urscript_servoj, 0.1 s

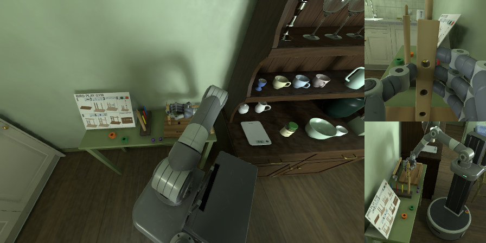R joints 92 74 12 80 22 113 -99, 369 -455 957, 87 50 0, 50 -87 0, 23, tips 0 -24 176, 30 23 178, 0 23 178, -30 22 178. Torso joints 831. Base. Head -62 52. Camera -25 90 1693, 29 -54 -79, -88 -47 0
servoj([1.6062, 1.2936, 0.2156, 1.3899, 0.3859, 1.9791, -1.7205])
rq_move(217)
set_thumb([0.000, -0.024, 0.176])
set_index([0.030, 0.023, 0.178])
set_middle([0.000, 0.023, 0.178])
set_ring([-0.030, 0.022, 0.178])
set_torso([0.831])
set_base([0.000, 0.000, 0.0000])
set_head([-1.0823, 0.9092])

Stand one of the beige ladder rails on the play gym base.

servoj([1.6071, 1.2958, 0.2155, 1.3875, 0.3840, 1.9799, -1.7205])
rq_move(213)
set_thumb([0.000, -0.025, 0.176])
set_index([0.030, 0.025, 0.178])
set_middle([0.000, 0.025, 0.178])
set_ring([-0.030, 0.024, 0.178])
set_head([-1.0809, 0.9087])
